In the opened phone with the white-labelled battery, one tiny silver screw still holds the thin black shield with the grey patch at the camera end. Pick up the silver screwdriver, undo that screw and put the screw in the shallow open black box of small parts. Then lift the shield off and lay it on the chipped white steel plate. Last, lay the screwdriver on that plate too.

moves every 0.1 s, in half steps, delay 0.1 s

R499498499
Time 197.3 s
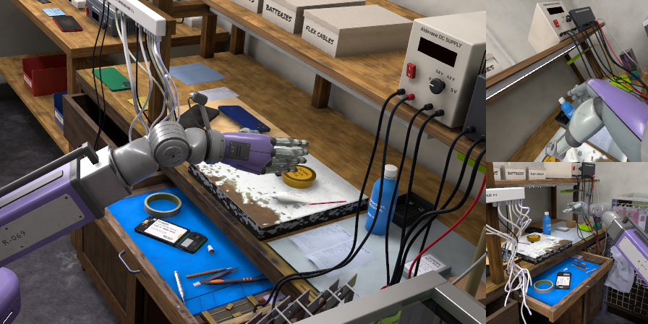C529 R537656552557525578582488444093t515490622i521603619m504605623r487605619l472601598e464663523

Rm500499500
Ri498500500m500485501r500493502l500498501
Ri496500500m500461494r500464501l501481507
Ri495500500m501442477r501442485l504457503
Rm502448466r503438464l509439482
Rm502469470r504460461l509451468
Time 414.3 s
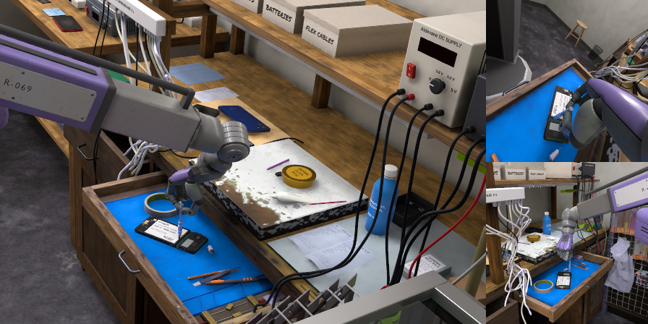C529 R492714567501599486425510565000t518539603i519555603m507532570r492529564l483531557e493652550

R499502499500468500500
R497502500500468500500
R497502500500468500500
R499502499500470500500
R499502499500480500500
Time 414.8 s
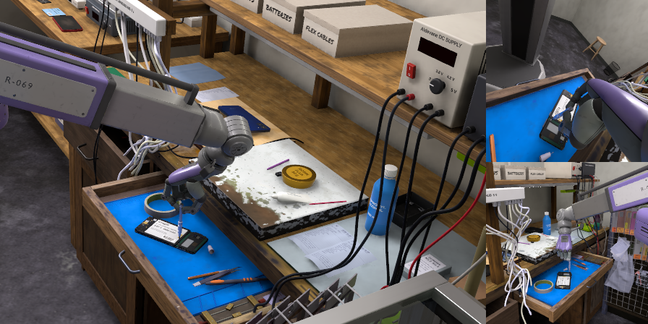C529 R492714567505599487410510542000t518539603i519555603m507532570r492529564l483531557e494652556

R499502499
hold
hold
R499502499500488500500
R499502499500478500500
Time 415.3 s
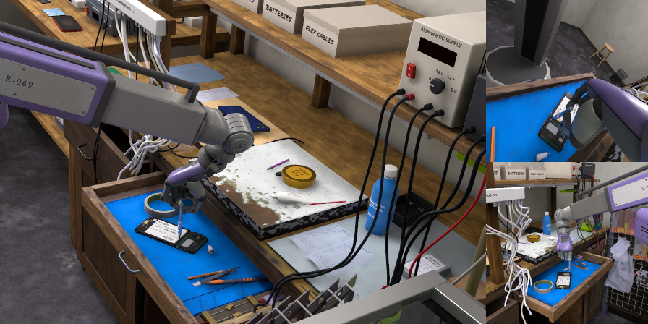C529 R492714567506599488406510534000t518539603i519555603m507532570r492529564l483531557e494652558

R499502499500472500500
R499502499500472500500
R499502499500472500500
R499502499500472500500
R499502499500470500500
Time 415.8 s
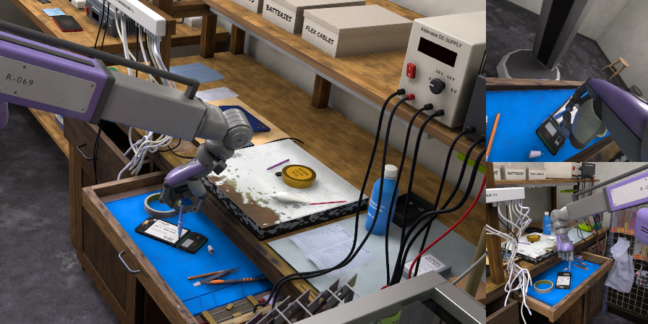C529 R491714567509599489401510511000t518539603i519555603m507532570r492529564l483531557e494653562

R499502499500470500500
R499502499500472500500
R499502499500472500500
R499502499500470500500
R499502499500472500500
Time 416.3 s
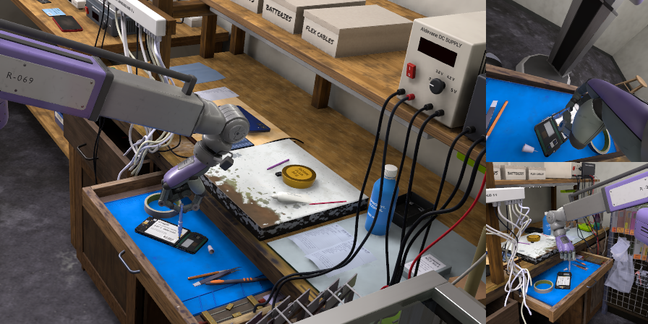C529 R491714567511599492401510487000t518539603i519555603m507532570r492529564l483531557e492653567

R499502499500482500500
hold
hold
R500502500500514500500
R500502500500528500500
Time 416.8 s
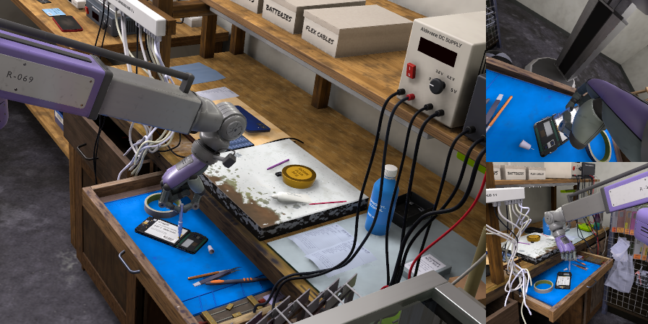C529 R491714567512599493403510477000t518539603i519555603m507532570r492529564l483531557e491653569

R501502499500536500500
R501502499500538500500
R501502499500538500500
R501502499503538500500
R500502497503538500500
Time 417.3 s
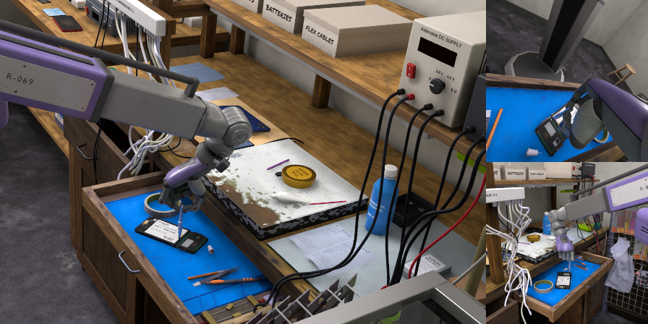C529 R491714567509599489401510508000t518539603i519555603m507532570r492529564l483531557e494653565

R500502497500536500500
R500504497500524500500
R500506497500508500500
R499506499501490499500
R499506499500476500500
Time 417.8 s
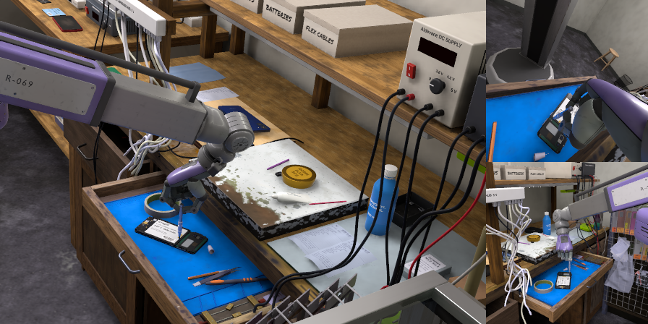C529 R491714567506599488404510527000t518539603i519555602m507532570r492529564l483531557e495653559

R499504499500468500500
R499504499500468500500
R499504499500468500500
R499504499500468500500
R499504499500466500500
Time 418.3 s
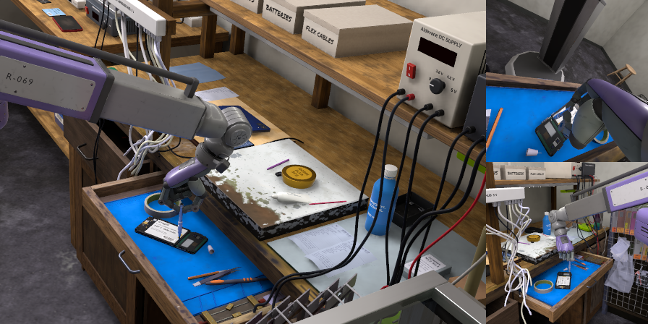C529 R491714567509599490400510501000t518539603i519555602m507532570r492529564l483531557e494653564

R499504499500468500500
R499504499500468500500
R499504499500470500500
R499504499501480501500
hold
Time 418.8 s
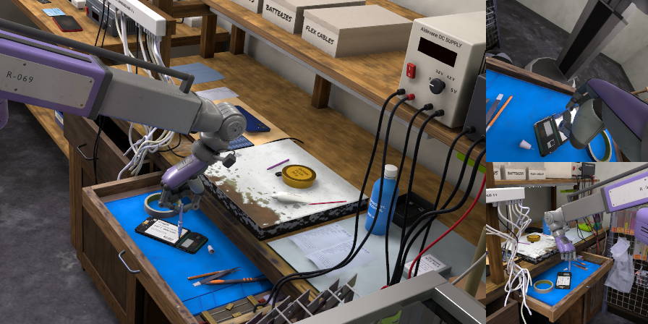C529 R491714567512599493404510475000t518539603i519555602m507532570r492529564l483531557e491653570

R500504497500498500500
hold
hold
R499502499
R499496499
R500490500
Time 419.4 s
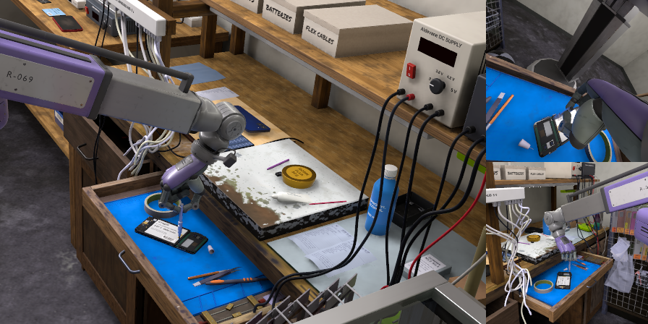C529 R491714567512599493404509473000t518539603i519555602m507532570r492529564l483531557e491653570

R501484499
hold
hold
R499498499
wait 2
R499490499
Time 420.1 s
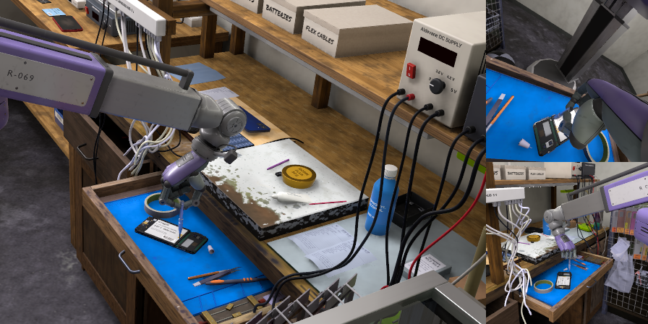C529 R491712567512599493404509473000t518539603i519555603m507532570r492529564l483531557e491651570

R500484494
R503486480499502499500
R507492468496506499500
R512498455494508500500
R516502448493510499500t504518487i503486492
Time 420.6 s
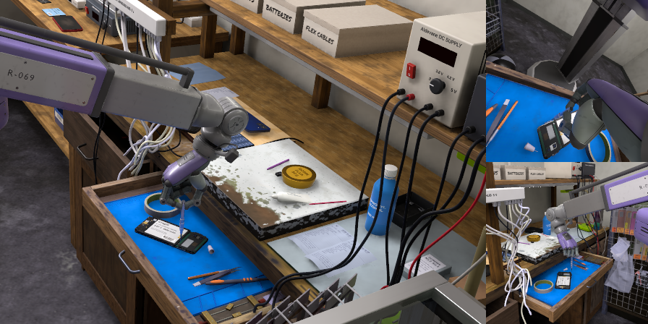C529 R492709563512599491404509475000t518539603i519555603m507532570r492529564l483531557e491649567

R516504445493510499500
R514500449493508499500
R513496453494506500500
R511494460496506499500
R510496462496506499500
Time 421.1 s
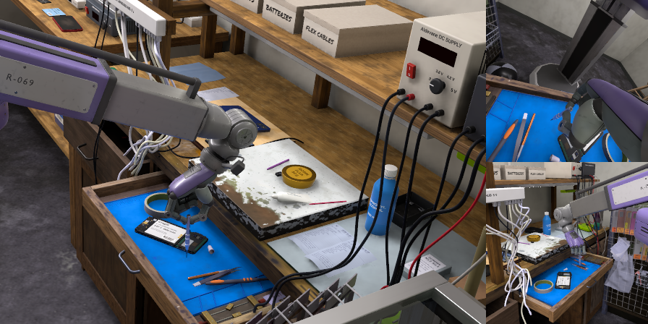C529 R496710550511598485402509482000t518539604i519555604m507532570r492529564l483531557e495650558

R509498463496506499500
R509498463496506499500
R510500462496506499500
R511502458496506499500
R514504455494506500500
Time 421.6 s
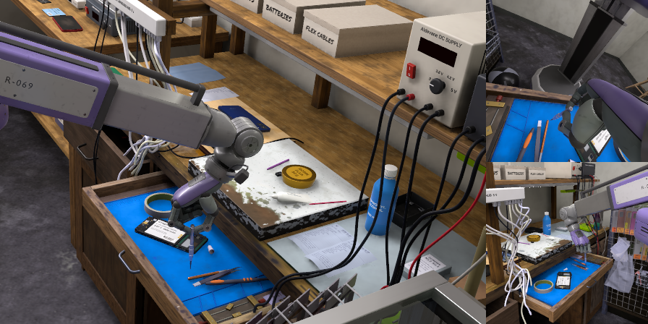C529 R499710541511598481401509487000t518539604i519555604m507532570r492529564l483531557e498650550

R516504451493508499500
R517504449494510497500
R516506456496508496500
R514510463496506499500
R509518477496504499500
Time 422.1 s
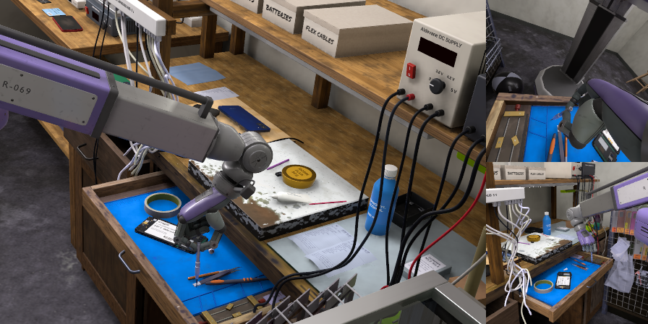C529 R503711529511596476401510493000t518539604i519555604m507532570r492529564l483531557e502652541

R503524489
R499520496
R499512499
hold
hold
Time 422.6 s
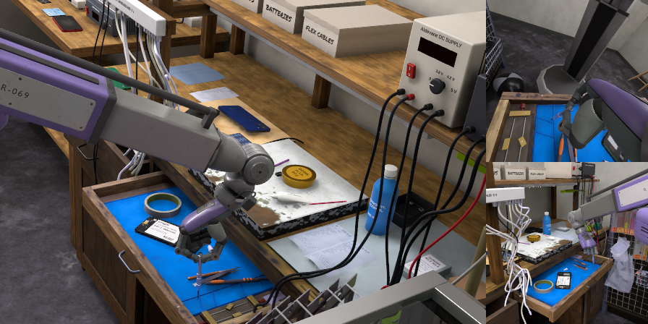C529 R504716527511596474401510495000t518539603i519555603m507532570r492529564l483531557e503656539

R499500499i503486490
hold
hold
Rt502514491i502489494
R499500501503500500500t501511493i501492495l501500500
R497502506506500500500t501508495i501494497
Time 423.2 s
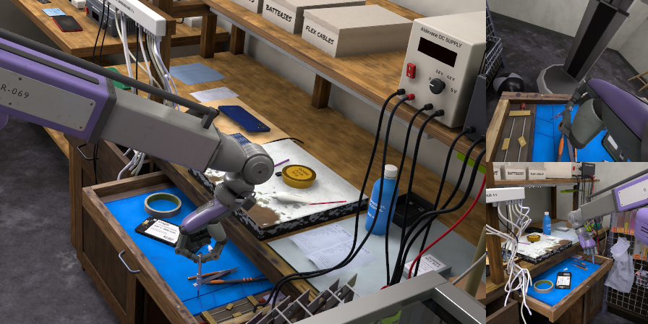C529 R504716527511596475401510495000t518539603i520555603m507532570r492529564l483531557e503656539

R497504514506500500500t501507496i501496498
R497508523499500499500t501506497i501497499
R497512531492500500500t501505497l501500501
R497516534492500500500t501504498m500500501r500501500l501500502
R496520535493500499500m500501503r500501501l501500503
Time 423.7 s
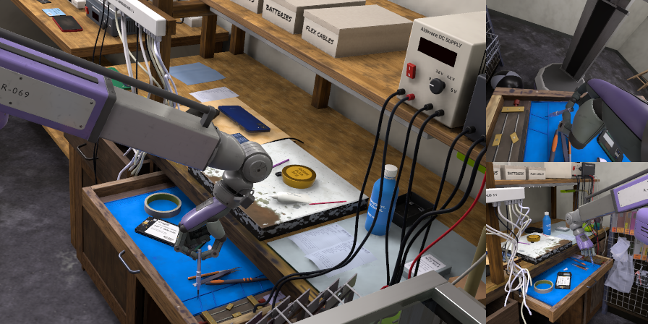C529 R503717532512596474401511495000t518538604i520556604m507532570r492529564l483531556e503658543

R496524533499500499500t500503498i500497498m500501504r499501502l501500504
R494526531504500496500m500501504r499500502l500500504
R496528527510500496500m500500504r499500502l500500504
R494530525514500494500i500497499r500500502l501500504
R497532523517500494500m500500503
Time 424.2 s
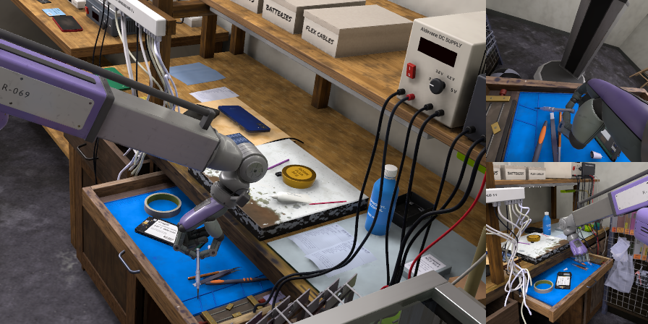C529 R503724540514596474401513495000t518538604i519557604m507533575r492529568l483531560e502663550

R497532520517500494500t500502499r500500501
R497530514514500494500m500501502l500501502
R497528511513498496500
R499522507510498496500m500501502l500501502
R499520504507500496500r500501500
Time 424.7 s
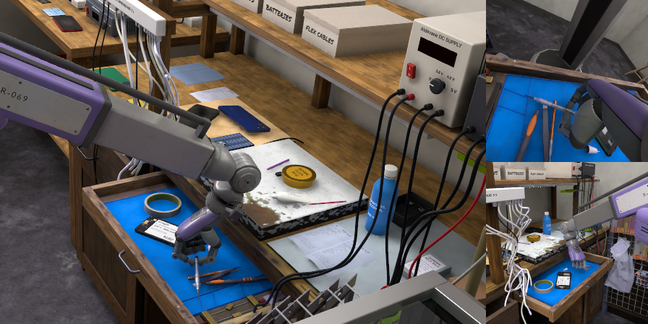C529 R502732546518597486402517496000t518538604i519557604m507533578r492529571l483531563e500668550

R497514503
R497510500
hold
hold
hold
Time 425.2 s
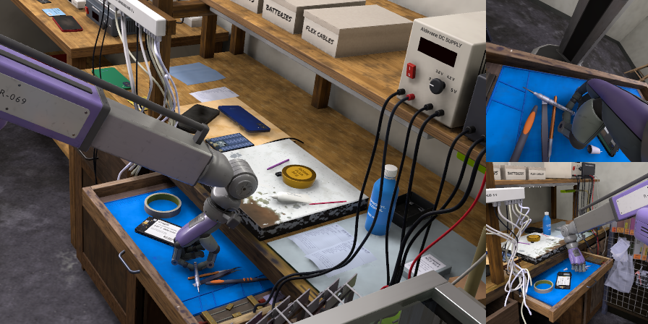C529 R502736547520597489402519497000t518537604i519556604m507534579r492530571l482531564e499671549

Rt500501499i500499499
Rt501500500i500500499r500499500
Rt500499500i500501500r500499500
Rr500500499
Rt500498500i500501501r500501500
Rt500498500i500502501
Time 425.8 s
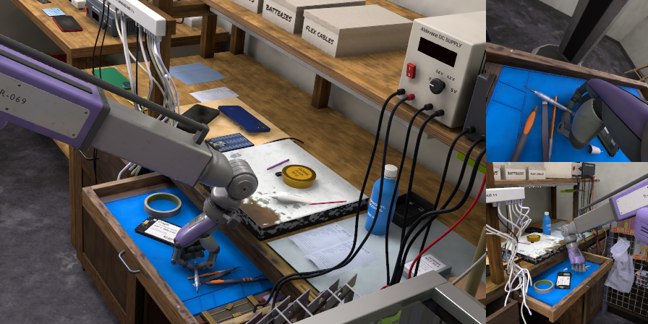C529 R502736546520597489402519497000t518537604i519557604m507534579r492530572l483531564e499671549

Rt500495500i499505502
Rt500495500i499506501
Rt500497500i499507502
Rt500501500i499506502
R499496499
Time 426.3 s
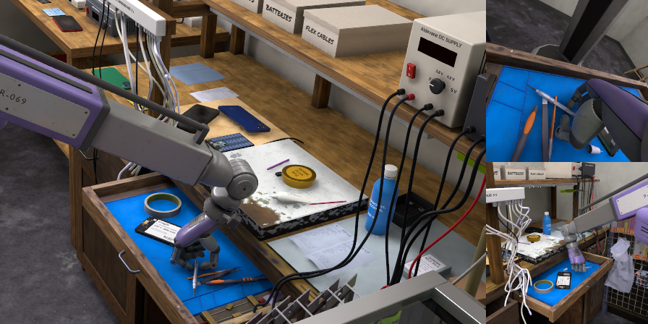C529 R502736546520597489402519496001t518531604i519560604m507534579r492531572l483532564e499670549

R499490499i498505502
R499480499i498505502
R499474499i499502501m500500501l500500501
R499472499i500498499m500501503r499500502l500500503
R499474501m499501505r499500504l500500504
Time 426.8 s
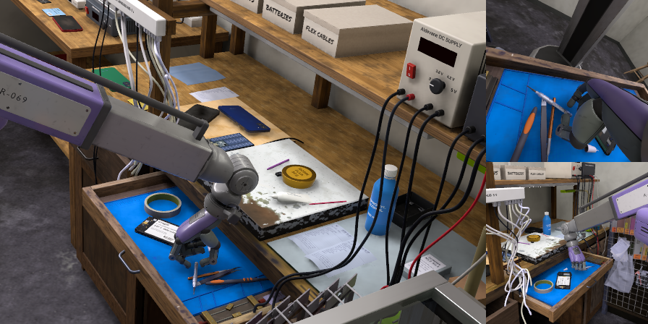C529 R502733546520597489402519496002t518533604i518566606m507534580r492531572l483532564e498668549

R497480506503506500500t499500500r499500504l500500504
R493490513504512501500m499501503r500501503l500501504
R489498517504520504500m500501503
R486502523506524506500l500501502
R486502525508526506500m500501502
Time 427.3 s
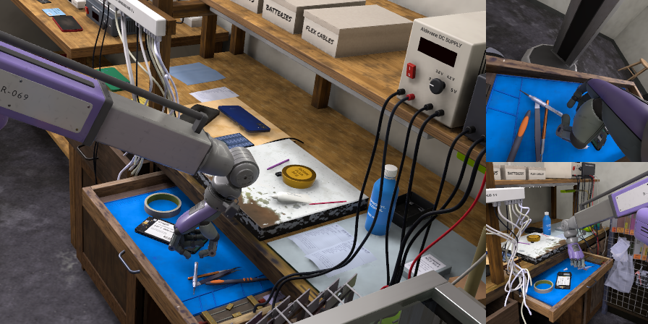C529 R501729549518598489402518504002t517533604i518564605m506535585r491532577l482532569e498664549

R487500524508526506500
R487496521507524504500
R489494520506522506500
R489494517504520504500
R490496516506518503500
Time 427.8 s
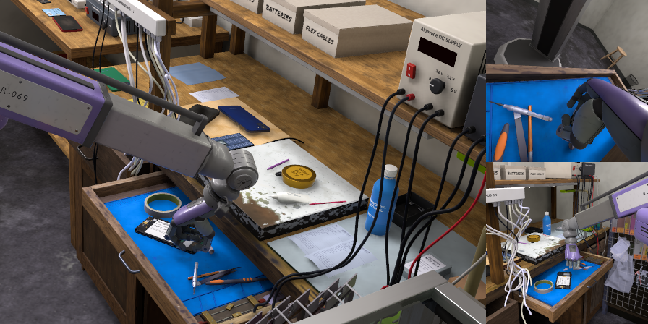C529 R498729555511599492404513526002t517533604i518564605m506536587r492532578l482532570e498665548

R490498516506518503500
R490500516506518503500
R490502518506520506500
R489500520506522506500
R486498523506524506500
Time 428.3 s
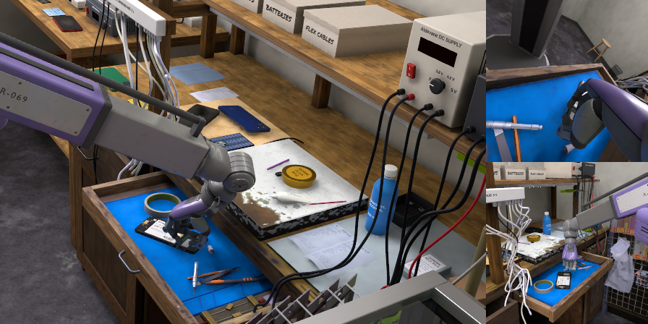C529 R495729560507600494410508542002t517533604i518564605m506536587r492532578l482532570e497666547

R484494524507526504500
R486492523507526504500
R487494521507524504500
R491502517507518504500
R494510508
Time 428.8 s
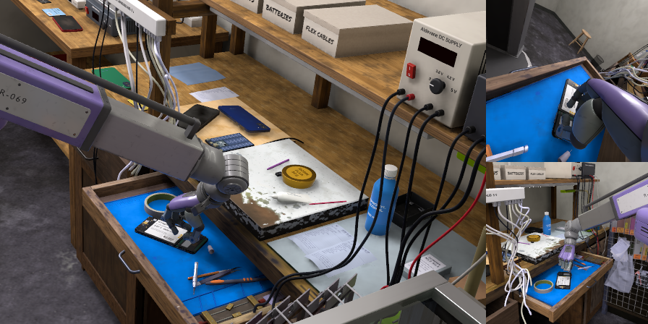C529 R492728566501600498421502561002t517533604i518564605m506536587r492532578l482532570e494666545

R497512503
R499506499500500500500
R499500499
hold
hold
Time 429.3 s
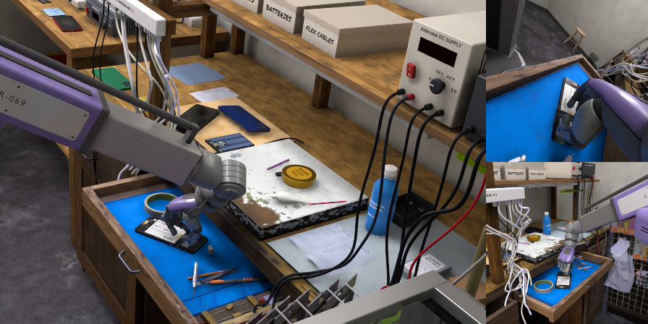C529 R491730567500600500423500564002t517533604i518564605m506536587r492532578l482532570e494669545

R500502500500514500500i500499499
R500506500500528500500t501505498i501495497m500500498r500499499l501500499
R500508500500534500500t500501500i500498499m500501500r500499500l500500501
R500510500500532500500t501503499i501496499m500500499r500499499l501500500
R499510499500522500500t501508497i502492497m500499497r500499496l501500498
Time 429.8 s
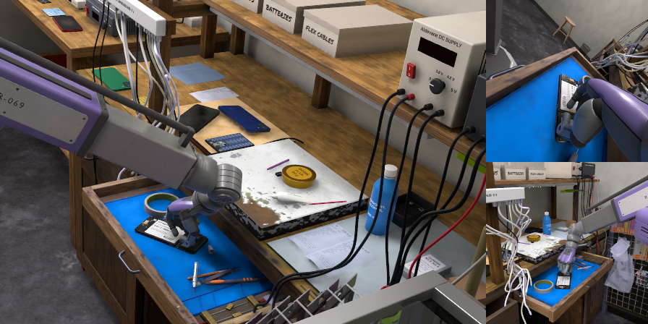C529 R492732568500600500436500577000t518535603i519561603m506536586r492531578l482532570e492669542

R499510499t500499500i500499500m500500501r499500500l500500501
Rt499497501i499503501r500500501
hold
hold
Ri500501501
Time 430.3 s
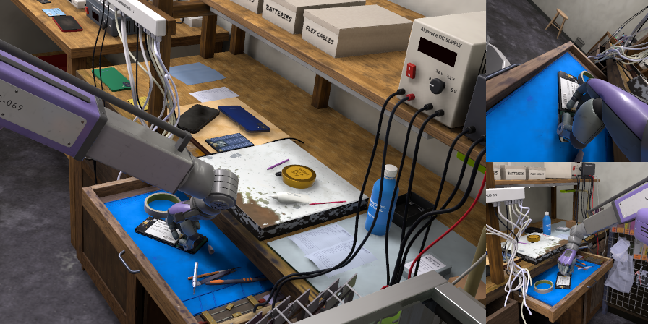C529 R492734568500600500441500581000t517535603i519561604m506536587r492531578l481532570e490671541

hold
R500500497
hold
R497502497
R499504499
R499504499
hold
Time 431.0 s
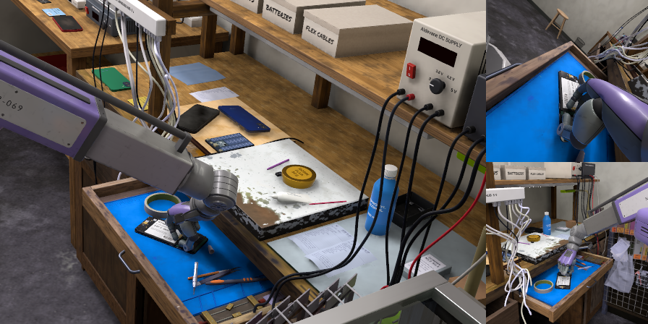C529 R491734567500600500441500581000t517534603i519561604m506536587r492531578l481532570e490672541

hold
Rt500503501i500497500
Rt500504501i500496500
Rt500504500
Rt500503500i500496500
Rt500503500i500496500
Ri500496499
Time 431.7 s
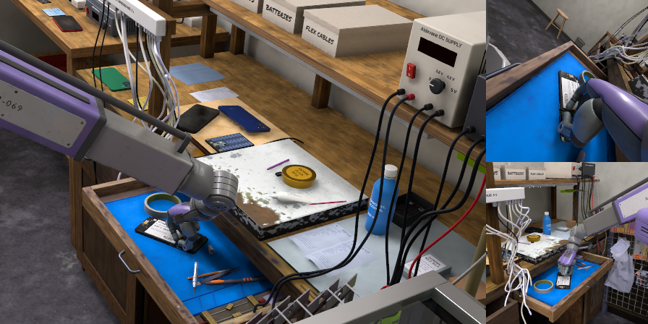C529 R491735567500600500441500581000t517538604i519557603m506536587r492531578l481532570e490672541

Rt500502500i500497499
Rt500499499i500499499
Rt501501498i501497498m500499497r500500497l501500498
Rm500498496r500499496l502499496
Rt501502499m500498496r500499496
Rt500501500m500498496r500499496l501499497
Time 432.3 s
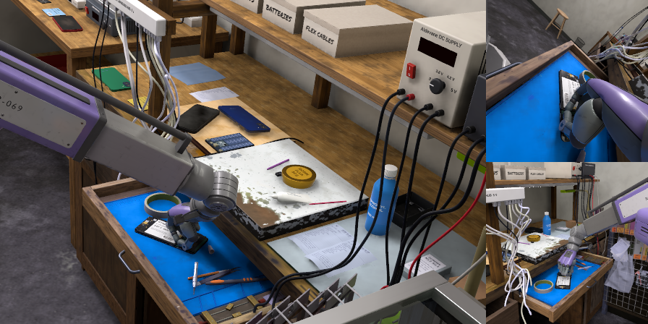C529 R491735567500600500441500581000t517540603i520552602m506535584r492531576l482532569e490672541

Rt500502500m500499496r500499496l501500498
Rl501500498
R499498499501492499500m500500497r500500497
R499498499501484499500r500500497
R499498499500474500500m500500499
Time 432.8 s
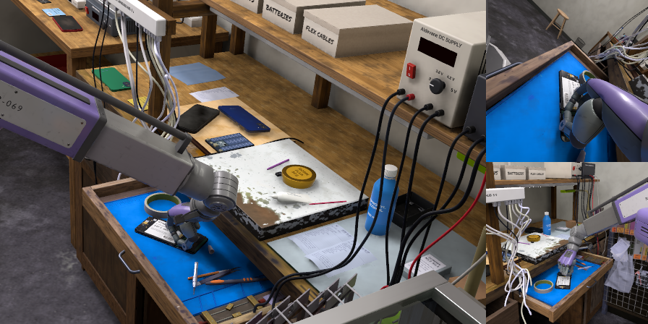C529 R491735567500600500440500580000t517540603i520552602m506534579r492529572l483531564e490672541

R499496499500470500500
R499496501500466500500
R497496500500464500500
R497496500500464500500
R499496499500466500500
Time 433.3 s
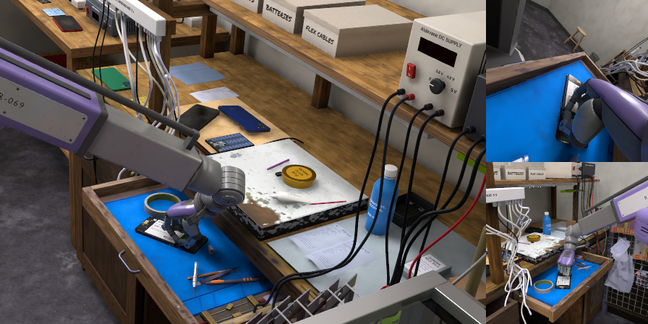C529 R491734567500600500421500561000t517540604i520552602m506534578r492530571l483531564e494672546

R499496499500470500500
R497494500499476501500
R497494500499486501500
R499496499500494500500
hold
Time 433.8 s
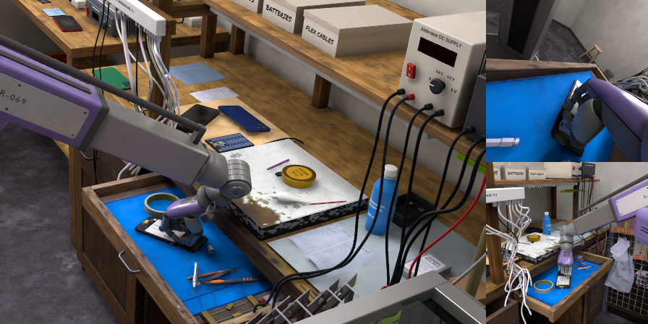C529 R491734567500600500409500541000t517540604i520552602m506534578r492530571l483531564e497672551

hold
R500500500
R500502500
R499504499
hold
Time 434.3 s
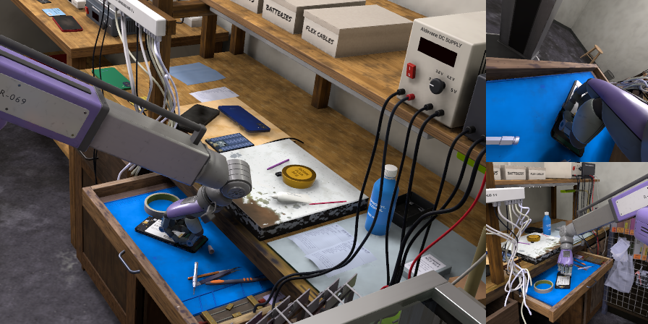C529 R491734568500600500409500541000t517540604i520552602m506534578r492530571l483531564e497672551

R499500499
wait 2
Rt501501499i500499500m500500501r499500499l500501501
Rt500498500i499504501m500501504r499501502l500501502
Rt500494501i498508502m500502507r499502504l500501504
Rt500494501i498509502m500502507r500502504l500501504
Ri498508502r500501503l500501504
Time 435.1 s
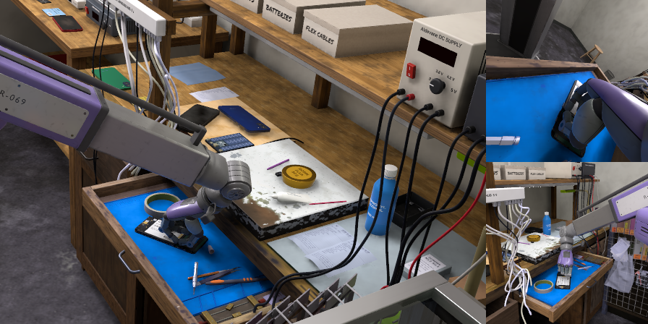C529 R491735568500600500409500541000t517538603i520555602m507535582r491530573l482531565e497673551

Rt500497500i499506502r500500502
Ri499505502l500501502
Rr500500501l500501502
Ri499504502r500500501
hold
Ri499504502
Ri499504503
hold
Rt500501500i500501502
Rt500505500i500497500
Ri500496500
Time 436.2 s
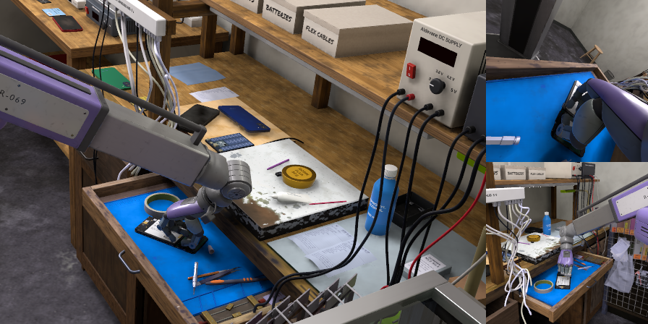C529 R491734567500600500409500541000t517533604i519561604m507536586r491531578l482533570e497672551

Rt500504500i500496499
Rt500502500i501496499
Rt500502500i501496499
Ri501496499
Rt500502500i500500501
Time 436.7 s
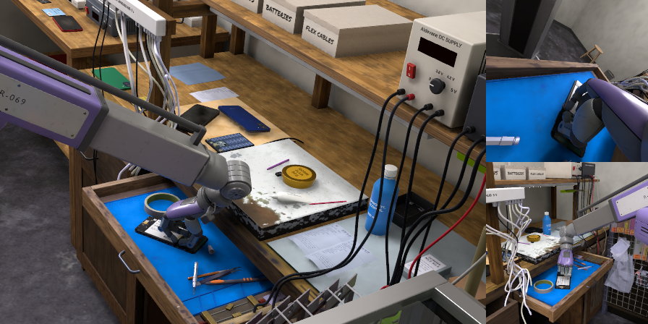C529 R491735568500600500409500541000t518539604i520556603m507536586r491531578l482533570e497673551

hold
Rt500500499i500498499r500500499l501500500
Rt501502498i501496497m500499496r500499496l501499497
Ri501495497m500498496l501499496
Rt501504498i501494497m500498496r500499496l501499496
Rt500504498m500498496r500499496l502499496
Rr499500502
